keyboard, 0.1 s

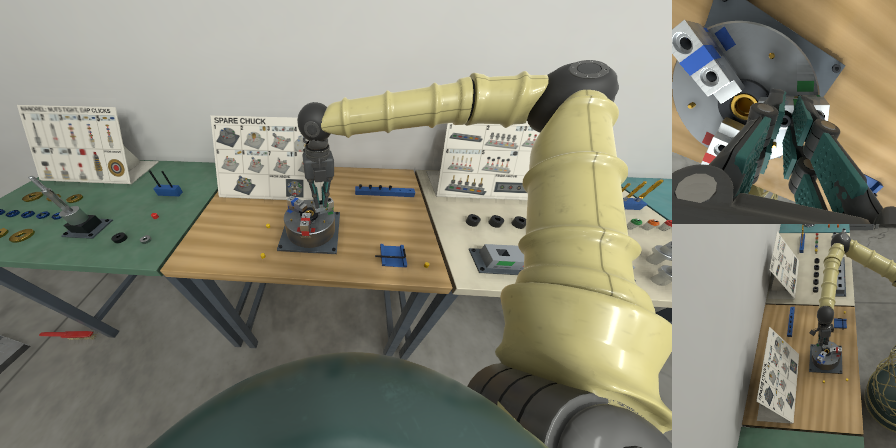R -48 438 550, 0 100 0, 99 0 17, 11. Base. Head -15 45. Camera 1426, 0 71 71, 100 0 0

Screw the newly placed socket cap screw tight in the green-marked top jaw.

> r1 q11 z7
